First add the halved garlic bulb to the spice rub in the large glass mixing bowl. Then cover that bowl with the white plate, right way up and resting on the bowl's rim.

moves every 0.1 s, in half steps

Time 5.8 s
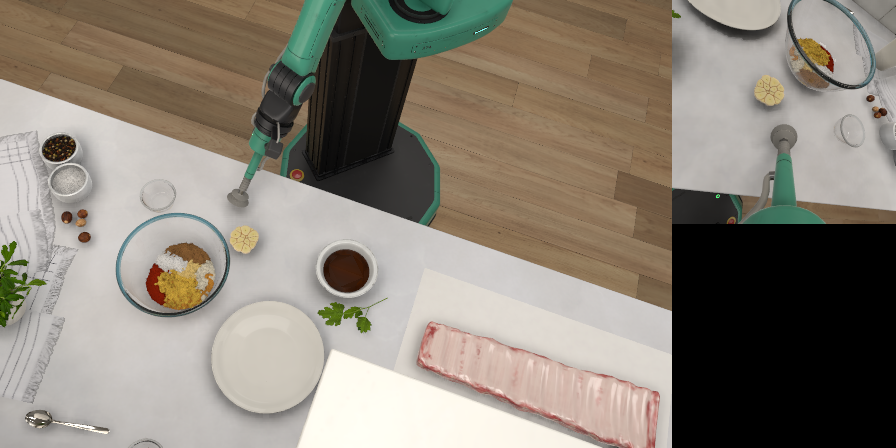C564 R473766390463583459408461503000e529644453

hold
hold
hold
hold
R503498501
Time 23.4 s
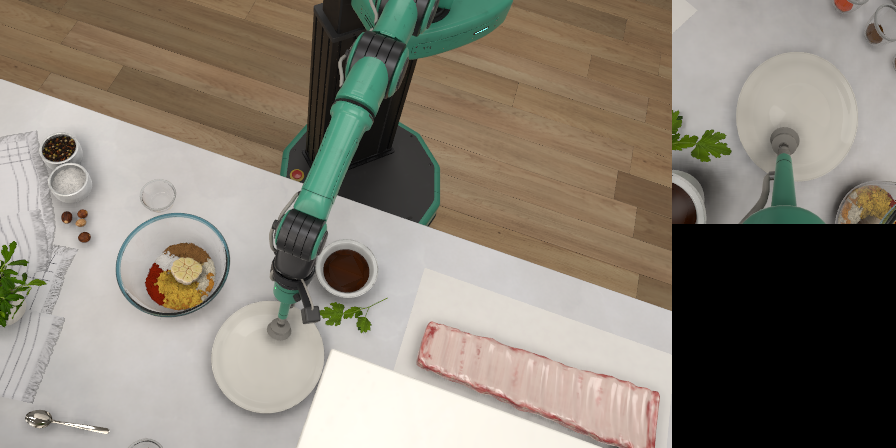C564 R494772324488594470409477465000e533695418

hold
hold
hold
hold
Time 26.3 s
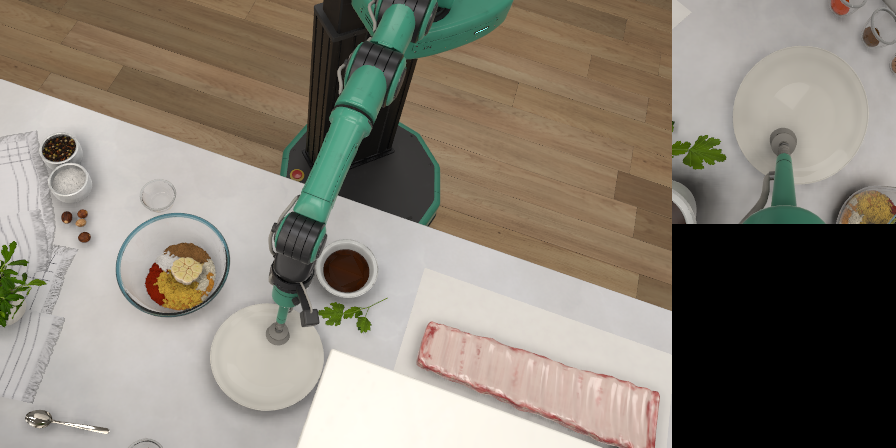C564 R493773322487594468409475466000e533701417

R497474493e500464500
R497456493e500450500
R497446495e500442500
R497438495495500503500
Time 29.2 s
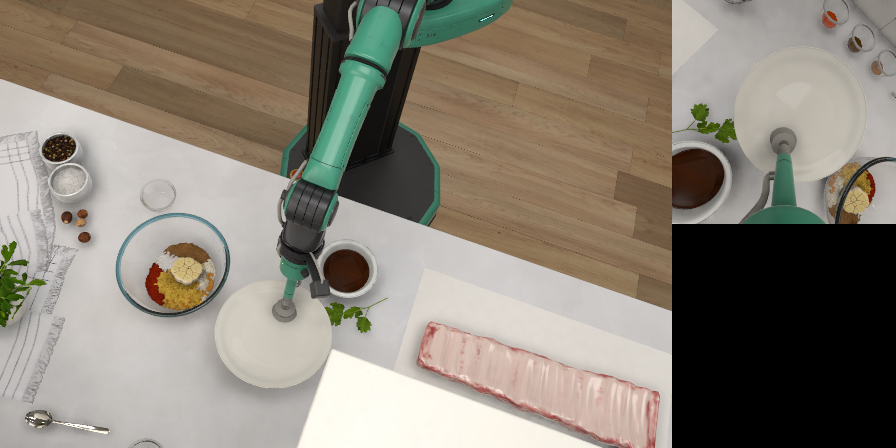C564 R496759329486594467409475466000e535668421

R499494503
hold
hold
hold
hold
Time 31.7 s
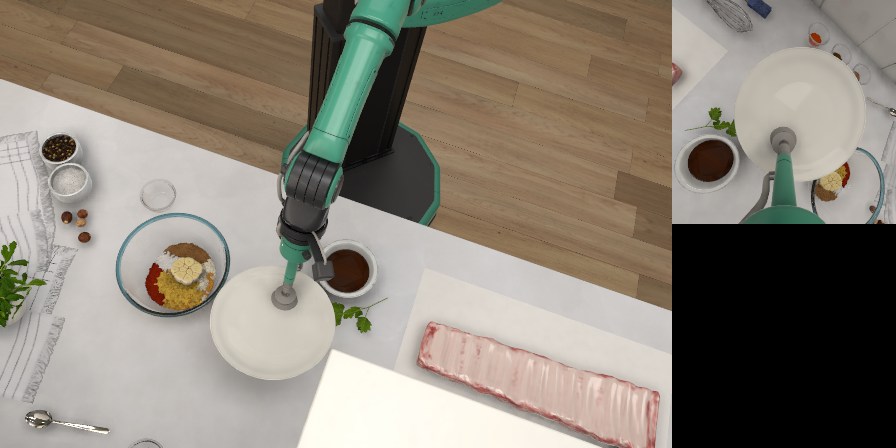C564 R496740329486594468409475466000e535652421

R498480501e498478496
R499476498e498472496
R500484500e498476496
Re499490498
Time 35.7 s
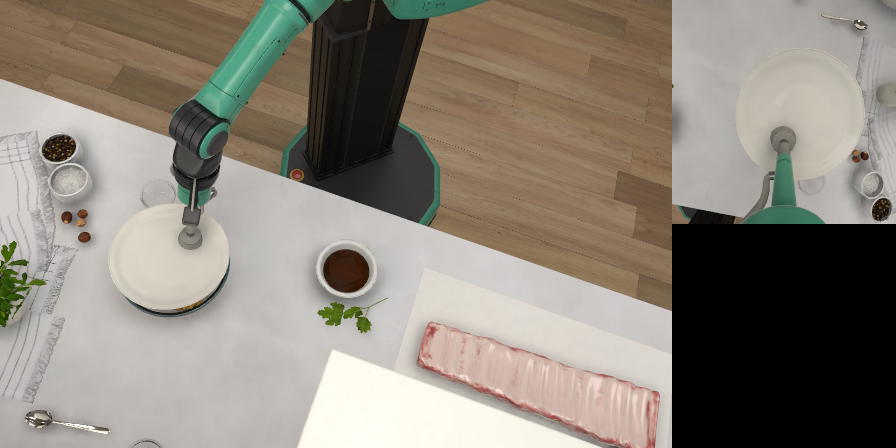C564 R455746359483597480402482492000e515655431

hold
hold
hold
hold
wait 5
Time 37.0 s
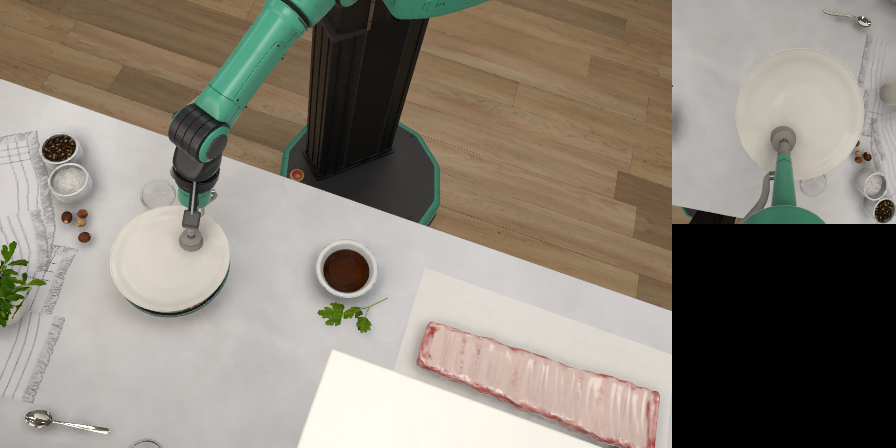C564 R455747358484597481402482492000e514657430

R500506500
R500506500
R500504500
R500504500
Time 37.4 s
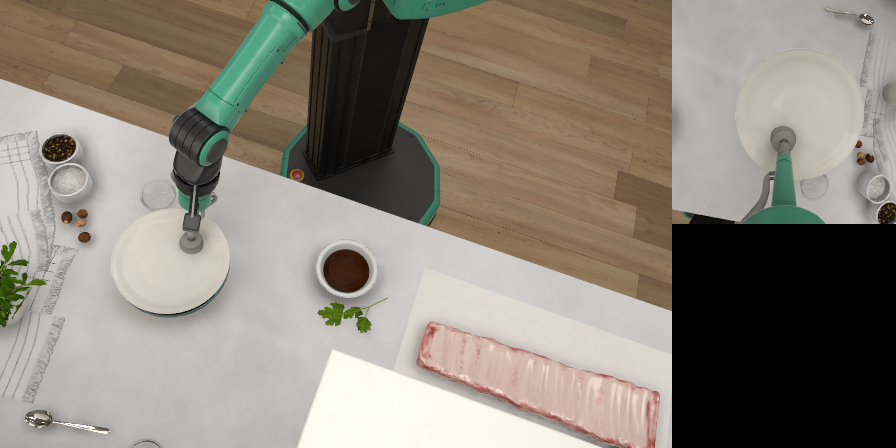C564 R455750358484597481402482492000e514659430

R500504500
R500504500
R500504500
R500504500
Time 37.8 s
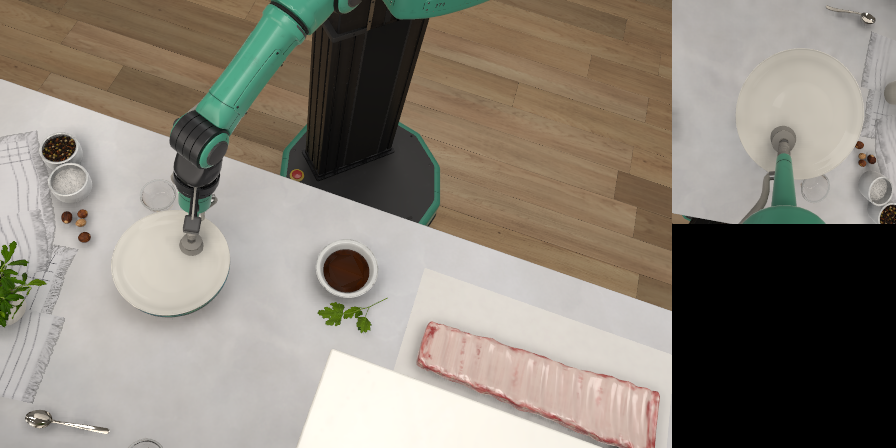C564 R455751358484597481402482492000e514660430

R501496502
hold
hold
hold
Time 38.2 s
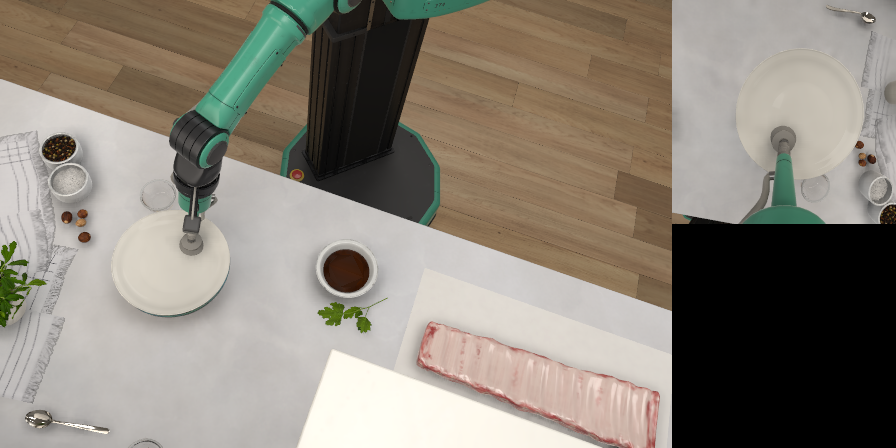C564 R455751358484597481402482492000e514660430

hold
hold
hold
hold
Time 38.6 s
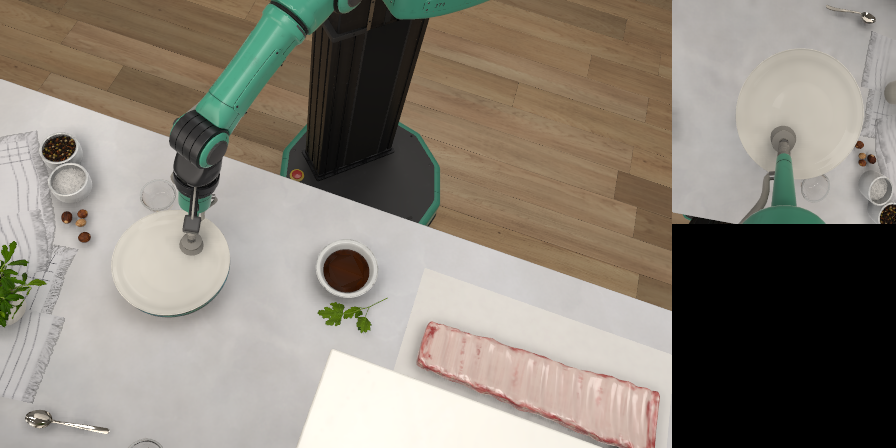C564 R455751358484597481402482492000e514660430

hold
R502500499500500500530
hold
hold
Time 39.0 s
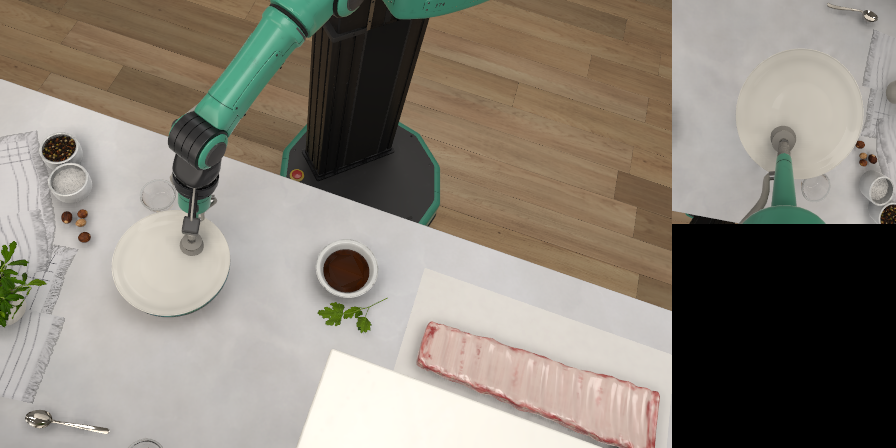C564 R455751358485597482402483492000e514662430

R500498500
R502494504
R504480505
R506464508497500504500
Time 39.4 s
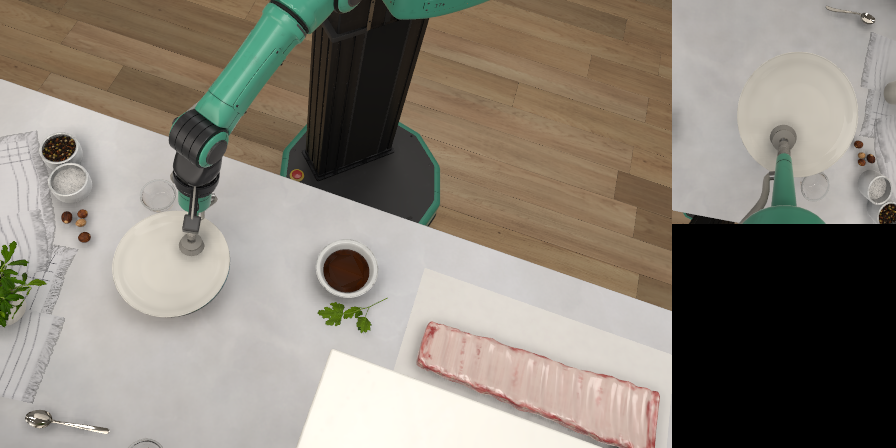C564 R455749358484597481402482492040e514659430

R511444514492500506500
R517430521487500511500
R522424527481500516500
R527424533476500518500
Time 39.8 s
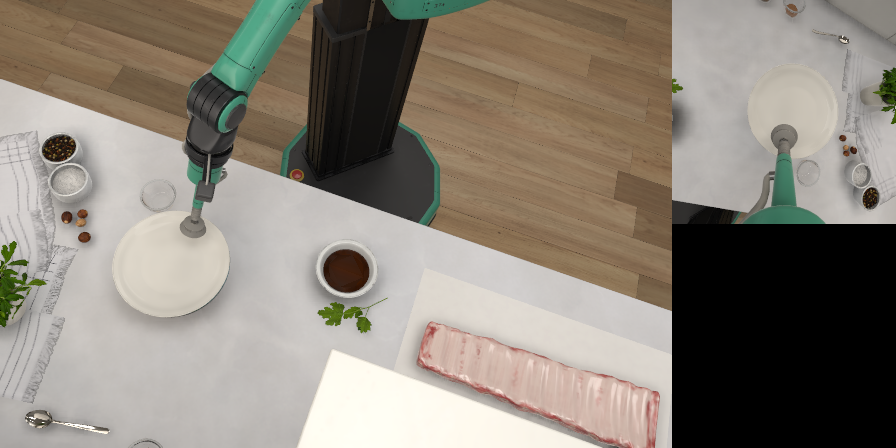C564 R458735362476593471404473494040e520635437

R530426539477500518500
R532432542479500517500
R528446535486500511500
R521462525492500506500
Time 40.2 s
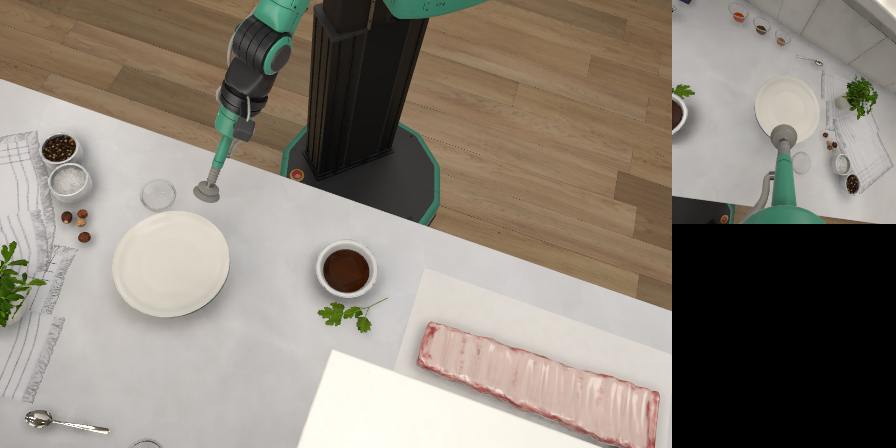C564 R464721370465583457408461499040e529616449

R512480512497500504500
R504494505
R500500500500500500500
R500500500
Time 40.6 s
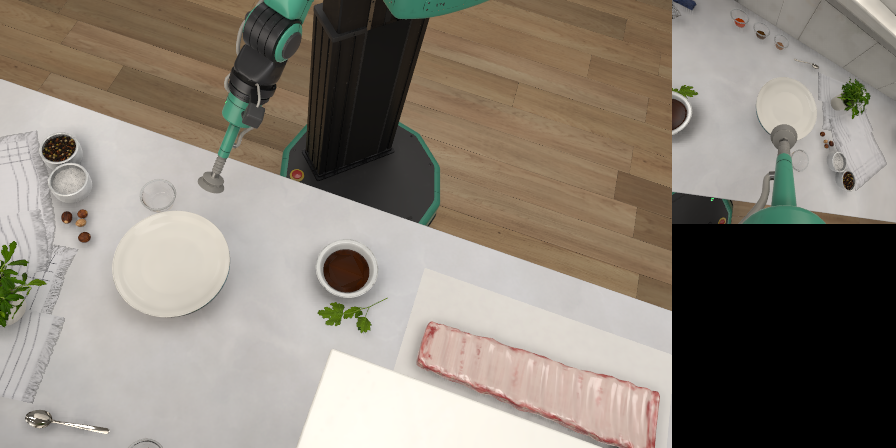C564 R466718372463582456409459500040e531613451

hold
hold
hold
hold
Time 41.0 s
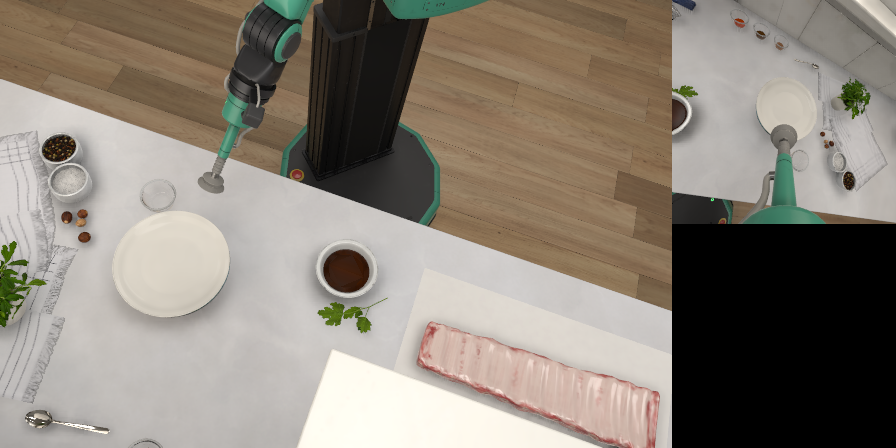C564 R466718372463582456409459500040e531613451

hold
hold
hold
hold
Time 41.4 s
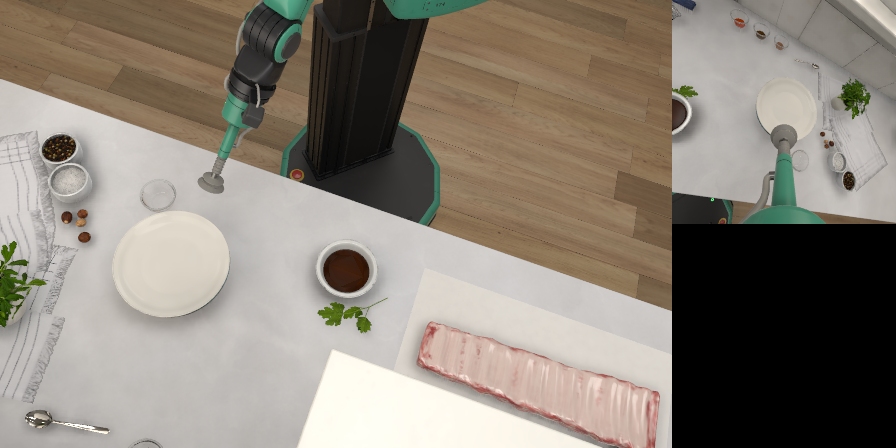C564 R466718372463582456409459500040e531613451

done
